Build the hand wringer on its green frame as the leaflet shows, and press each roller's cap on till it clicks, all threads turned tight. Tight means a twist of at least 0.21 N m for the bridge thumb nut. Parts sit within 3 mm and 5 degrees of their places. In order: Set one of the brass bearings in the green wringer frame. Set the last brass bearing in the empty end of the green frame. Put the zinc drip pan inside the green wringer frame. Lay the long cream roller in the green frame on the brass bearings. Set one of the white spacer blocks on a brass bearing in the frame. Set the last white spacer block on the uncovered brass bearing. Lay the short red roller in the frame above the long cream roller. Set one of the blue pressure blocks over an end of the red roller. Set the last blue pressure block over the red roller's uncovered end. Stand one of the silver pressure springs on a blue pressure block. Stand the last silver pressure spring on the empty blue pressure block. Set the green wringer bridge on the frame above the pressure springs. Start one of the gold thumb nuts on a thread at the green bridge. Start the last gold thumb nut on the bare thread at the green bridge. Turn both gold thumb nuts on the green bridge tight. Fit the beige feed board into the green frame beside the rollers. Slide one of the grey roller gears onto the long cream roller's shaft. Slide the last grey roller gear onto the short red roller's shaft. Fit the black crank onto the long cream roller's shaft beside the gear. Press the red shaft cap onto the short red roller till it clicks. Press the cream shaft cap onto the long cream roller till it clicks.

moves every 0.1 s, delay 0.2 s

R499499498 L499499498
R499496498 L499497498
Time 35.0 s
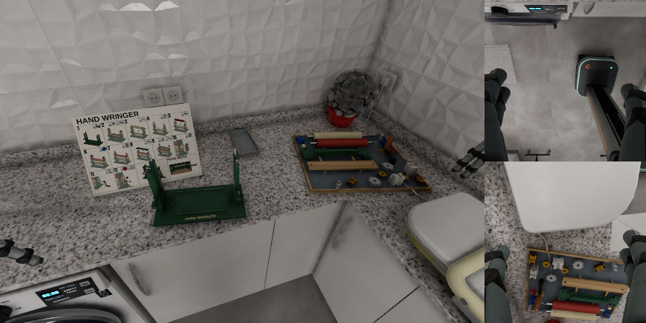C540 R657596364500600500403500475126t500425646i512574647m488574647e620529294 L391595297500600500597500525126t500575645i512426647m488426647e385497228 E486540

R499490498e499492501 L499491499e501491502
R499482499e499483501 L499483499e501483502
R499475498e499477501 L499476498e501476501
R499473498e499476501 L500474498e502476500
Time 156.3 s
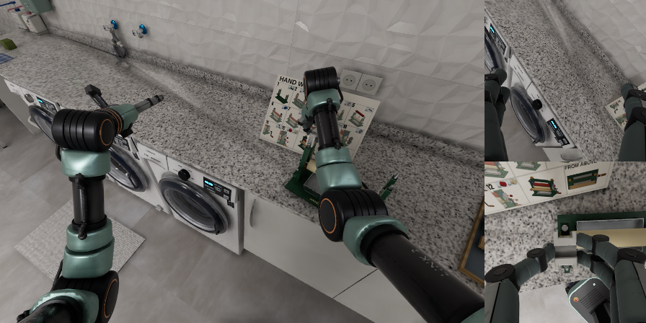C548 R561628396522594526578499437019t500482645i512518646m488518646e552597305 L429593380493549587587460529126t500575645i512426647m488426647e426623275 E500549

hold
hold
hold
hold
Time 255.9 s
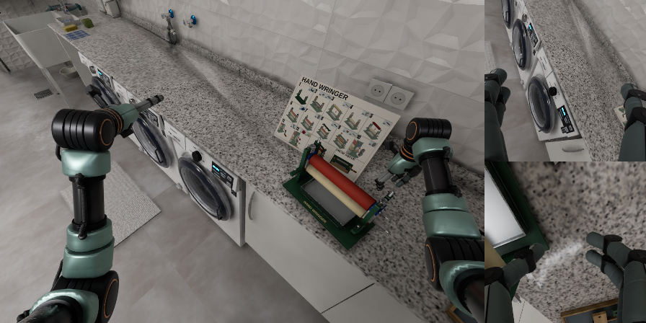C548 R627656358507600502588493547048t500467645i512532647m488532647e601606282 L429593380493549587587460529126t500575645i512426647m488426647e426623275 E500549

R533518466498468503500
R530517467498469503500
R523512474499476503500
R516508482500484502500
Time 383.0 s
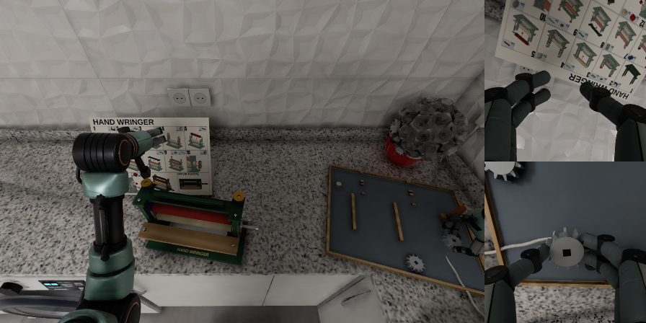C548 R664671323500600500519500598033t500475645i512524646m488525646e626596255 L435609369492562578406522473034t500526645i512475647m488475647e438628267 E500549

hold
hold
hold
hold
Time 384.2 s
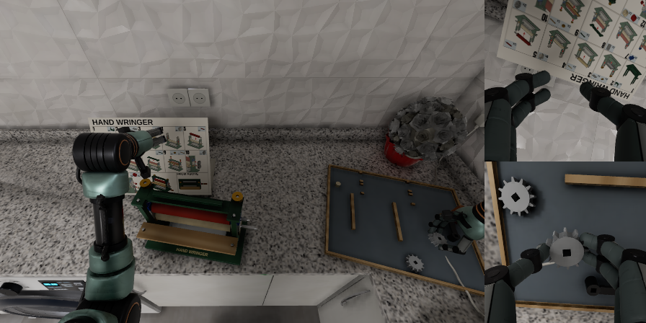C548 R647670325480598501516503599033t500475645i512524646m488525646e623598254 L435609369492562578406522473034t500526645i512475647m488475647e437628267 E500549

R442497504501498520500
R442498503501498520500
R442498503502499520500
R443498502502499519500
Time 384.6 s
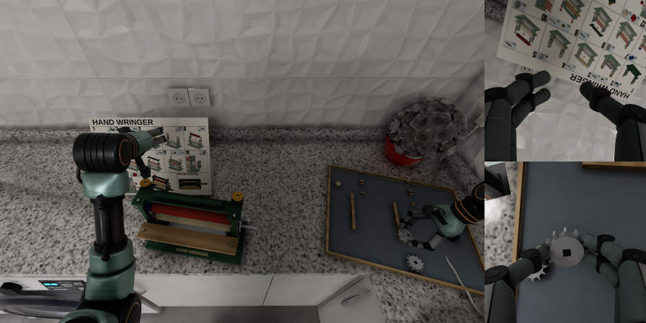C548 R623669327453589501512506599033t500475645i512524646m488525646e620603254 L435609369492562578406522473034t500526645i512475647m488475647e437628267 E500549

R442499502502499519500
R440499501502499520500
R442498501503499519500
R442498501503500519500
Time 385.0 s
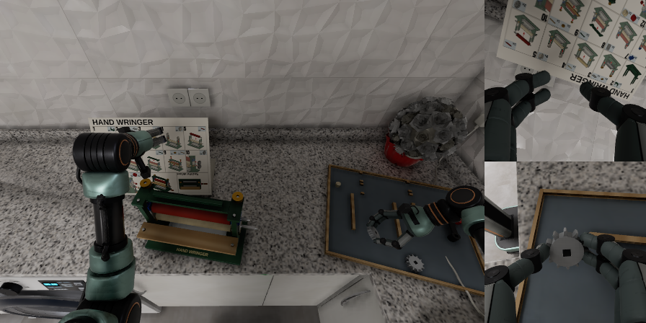C548 R599669329431572502509506599033t500475645i512524646m488525646e613610253 L435608369492562578406522473034t500526645i512475647m488475647e437628267 E500549

R441499500503500519500
R441499499503500519500
R442499499503501518500t500524490m500478492
R442499499503502517500
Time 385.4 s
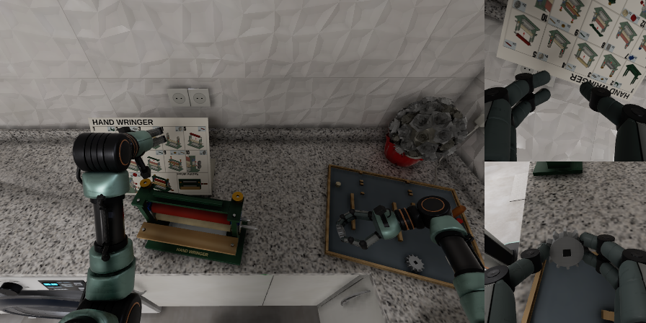C548 R574668329414551504507504600033t500475645i512524646m488525646e603618252 L435609369492562578406522473034t500526645i512475647m488475647e438628267 E500549

R440499498503502518500
R440498496504502517500
R441499495504503517500
R441501493504506517500
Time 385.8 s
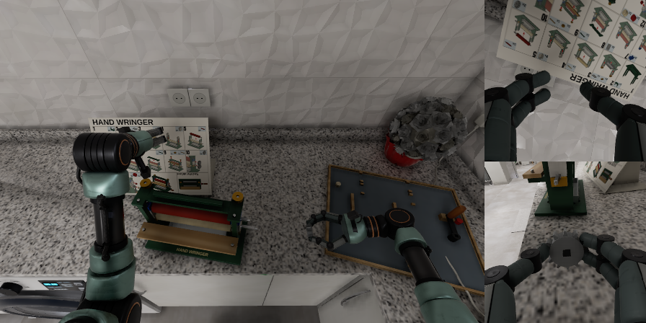C548 R549668329404527508509502600032t500475645i512524646m488525646e590626250 L435609369492562578406522473034t500526645i512475647m488475647e438628267 E500549

R445504492503507517500
R457503494502505511500
R469501498501503506500
R486500500
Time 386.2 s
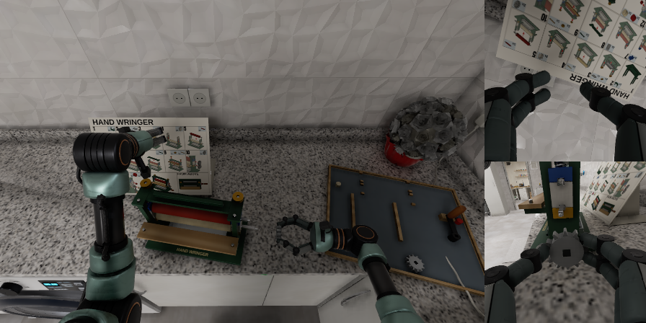C548 R524668327401501517517500599032t500475645i512524646m488525646e575631247 L435609369492562578406522473034t500526645i512475647m488475647e438628267 E500549

R496500499
hold
hold
hold
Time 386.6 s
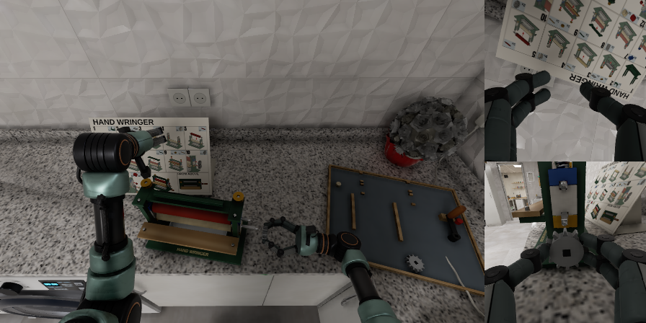C548 R520669327402500518518500598032t500475645i512524646m488525646e572631246 L435609369492562578406522473034t500526645i512475647m488475647e438628267 E500549

R500498499
R499494499
R497488499
R495485499
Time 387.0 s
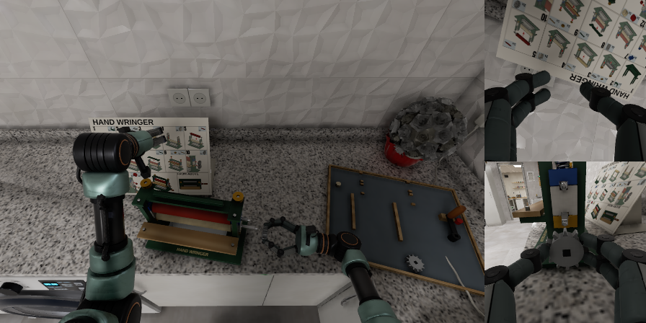C548 R520668327402500518518500598032t500475645i512524646m488525646e572631246 L435609369492562578406522473034t500526645i512475647m488475647e438628267 E500549

R492485500
R492489500
R495494499
hold
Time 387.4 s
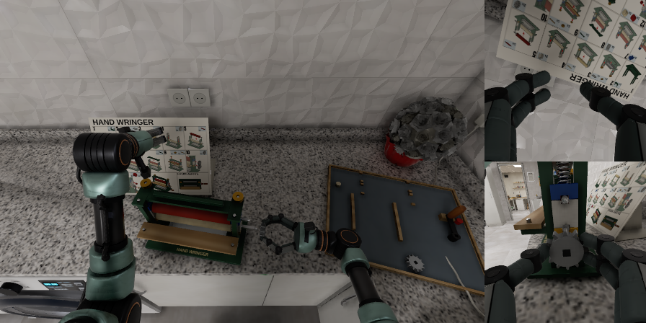C548 R517662328402500518518500598032t500475645i512524646m488525646e571632244 L435609369492562578406522473034t500526645i512475647m488475647e438628267 E500549

hold
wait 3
R501499499
hold
hold
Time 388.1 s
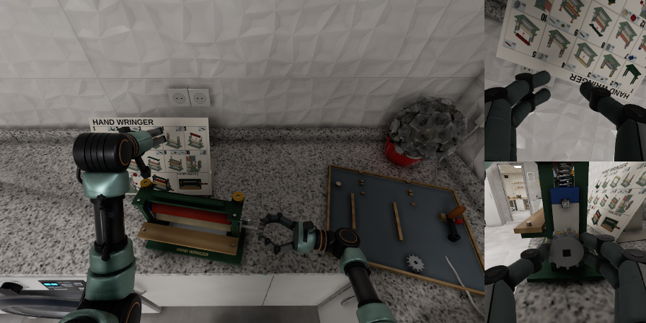C548 R517662327402500518518500598032t500475645i512524646m488525646e571632243 L435609369492562578406522473034t500526645i512475647m488475647e438628267 E500549

hold
R499499500
R497499500500501500500
R494499500
R493499499
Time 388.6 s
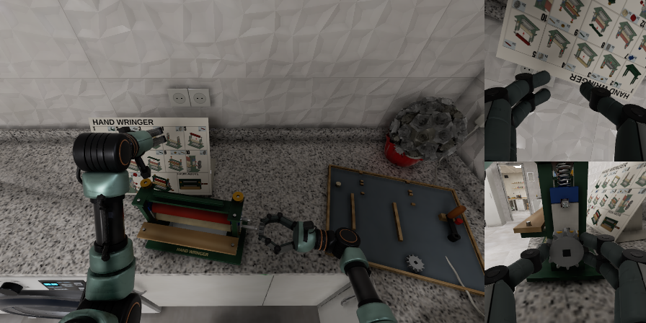C548 R517662328402500519519500598032t500475645i512524646m488525646e571632243 L435609369492562578406522473034t500526645i512475647m488475647e438628267 E500549

R494499500
R494499500
R494499501
R494499500
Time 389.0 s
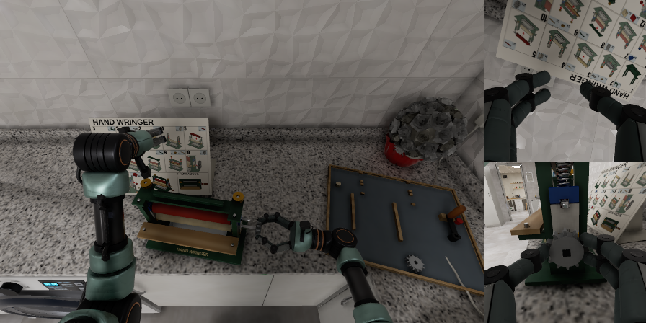C548 R514663328402500519519500598032t500475645i512524646m488525646e569632243 L435609369492562578406522473034t500526645i512475647m488475647e438628267 E500549

R494499500499500500500
R494499500
R494499500
R494499500
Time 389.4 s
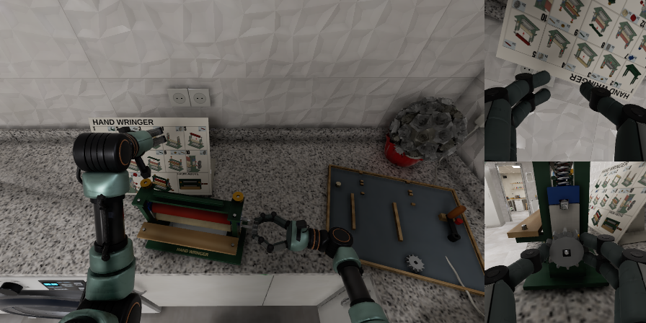C548 R512663329402500519519501598032t500475645i512524646m488525646e567632244 L435609369492562578406522473034t500526645i512475647m488475647e438628267 E500549

R494499500
R494499500
R494499500
R494499500
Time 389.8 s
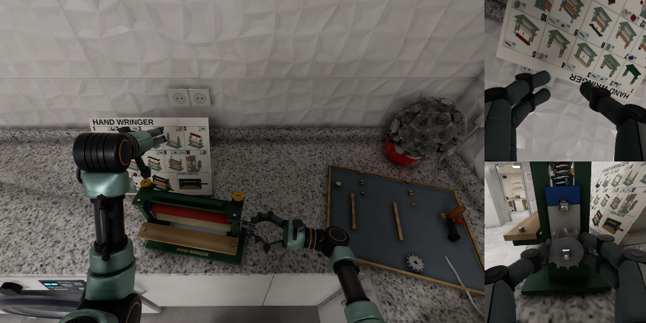C548 R509663329402500519519501598032t500475645i512524646m488525646e565632244 L435609369492562578406522473034t500526645i512475647m488475647e438628267 E500549

R494499500
R494499500
R494499500
R494499500
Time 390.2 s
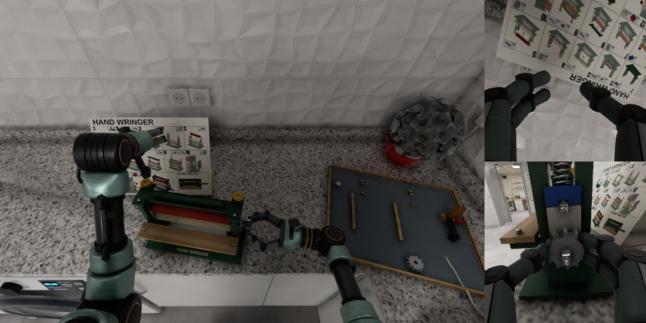C548 R507663330402500519519501598032t500475645i512524646m488525646e563632245 L435609369492562578406522473034t500526645i512475647m488475647e438628267 E500549

R494499500
R494499499
hold
R499499499
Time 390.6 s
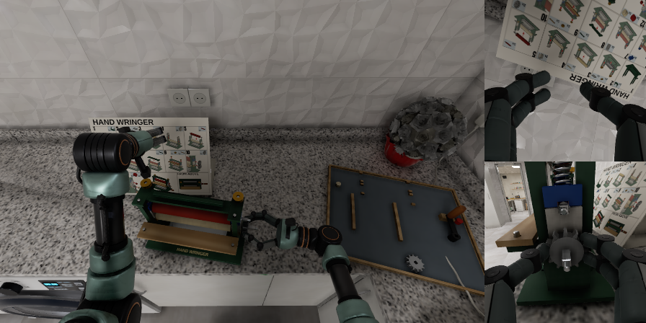C548 R504663330402500519519501598032t500475645i512524646m488525646e561632245 L435609369492562578406522473034t500526645i512475647m488475647e438628267 E500549

Rt500521493i500483495m500480493
Rt500516495i500487497m500484495
Rt500511497i500491498m500489497
Rt500504499i500497499m500497499
Rt500500499i500501500m500501500
Rt500499500i500502500m500502500
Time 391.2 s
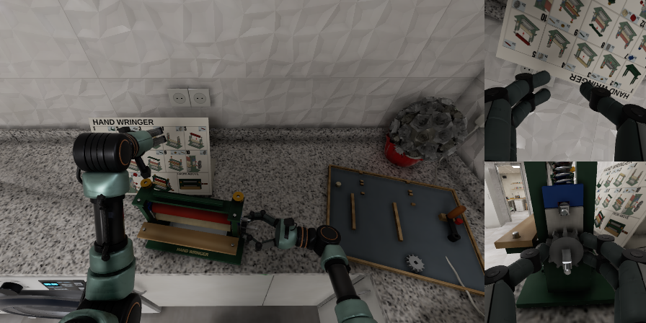C548 R504663330402500519519501598034t500474645i512524647m488525646e561632245 L435609369492562578406522473034t500526645i512475647m488475647e438628267 E500549

Rt500498500i500503500m500503500
Rt500496500i500505500m500504500
Rt500490500i500510500m500509500
Rt500492500i500508500m500507500
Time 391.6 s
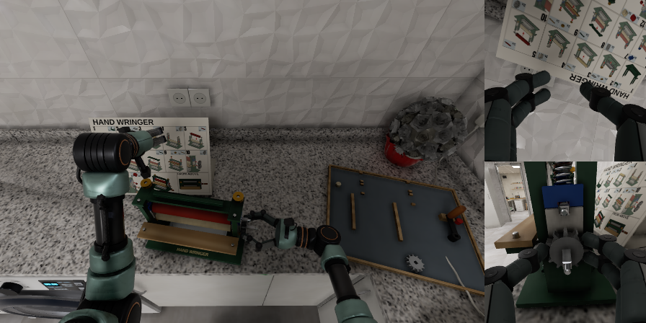C548 R504662330402500519519501598042t500470645i512529647m488529646e561632245 L435609369492562578406522473034t500526645i512475647m488475647e438628267 E500549

hold
hold
hold
hold
R510498497
